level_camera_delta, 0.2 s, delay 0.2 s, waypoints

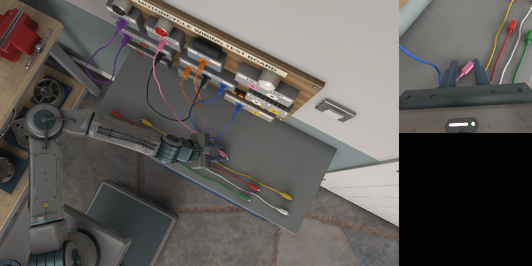R 78 1301 138, 75 66 2, 3 0 -100, 30. Base. Camera 1335, 0 99 16, 100 0 0

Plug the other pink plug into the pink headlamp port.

R501502499500511500500 B501500500
